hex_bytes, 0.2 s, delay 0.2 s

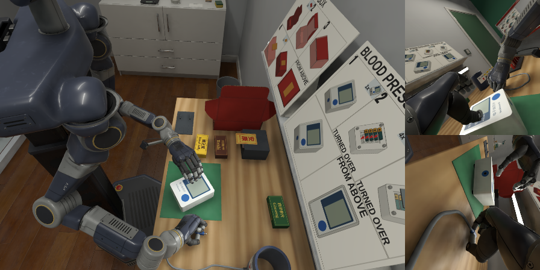R 22 825 244, 64 76 -6, 15 -4 99, 2, tips 17 34 105, 18 58 107, 6 43 72, -10 40 64, -21 39 58. L -27 726 410, 40 71 -59, -40 71 58, 54, tips 15 -12 124, 21 -81 126, 4 -82 125, -12 -82 122, -27 -84 109. Base. Camera 1606, 2 76 65, 100 -3 0

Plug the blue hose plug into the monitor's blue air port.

80280A71B78481F75BFFF8017F580E80080280D8008007F48017FF7EE7F68007F17FF7FE8048008008006F2800800800800800800800800800800800800800800800800800800
